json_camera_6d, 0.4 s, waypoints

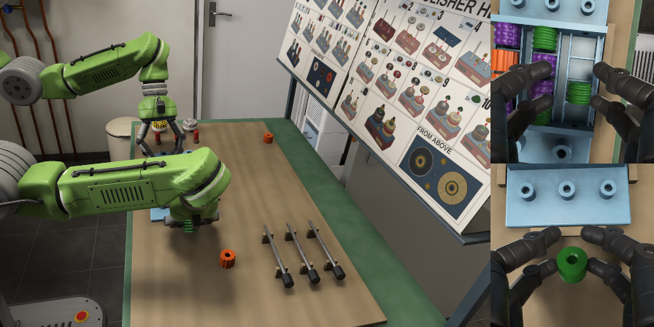R -122 113 770, -21 37 91, 97 -6 25, 17, tips 18 -17 145, 18 16 145, -18 21 146, -18 -22 146. L -208 -21 886, 8 98 20, -94 14 -30, 37, tips 18 26 146, 18 -26 146, -18 -26 146, -18 26 147. Base. Camera 582, 9 -83 -54
{"right": {"position": [-0.122, 0.113, 0.770], "rotation": [-0.143, -0.929, 0.342, 0.967, -0.057, 0.248], "gripper": 0.017, "thumb": [0.018, -0.017, 0.145], "index": [0.018, 0.016, 0.145], "middle": [-0.018, 0.021, 0.146], "ring": [-0.018, -0.022, 0.146]}, "left": {"position": [-0.208, -0.021, 0.886], "rotation": [0.320, 0.164, -0.933, -0.944, 0.135, -0.300], "gripper": 0.037, "thumb": [0.018, 0.026, 0.146], "index": [0.018, -0.026, 0.146], "middle": [-0.018, -0.026, 0.146], "ring": [-0.018, 0.026, 0.147]}, "base": [0.000, 0.000, 0.000]}

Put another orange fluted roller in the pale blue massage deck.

{"right": {"position": [-0.137, 0.120, 0.770], "rotation": [-0.201, -0.789, 0.581, 0.965, -0.059, 0.255], "gripper": 0.016, "thumb": [0.018, -0.017, 0.145], "index": [0.018, 0.015, 0.144], "middle": [-0.018, 0.013, 0.144], "ring": [-0.018, -0.015, 0.145]}, "left": {"position": [-0.144, -0.058, 0.936], "rotation": [0.447, -0.038, -0.894, -0.847, 0.303, -0.436], "gripper": 0.044, "thumb": [0.018, 0.030, 0.146], "index": [0.018, -0.030, 0.146], "middle": [-0.018, -0.029, 0.146], "ring": [-0.018, 0.030, 0.147]}, "base": [0.000, 0.000, 0.000]}
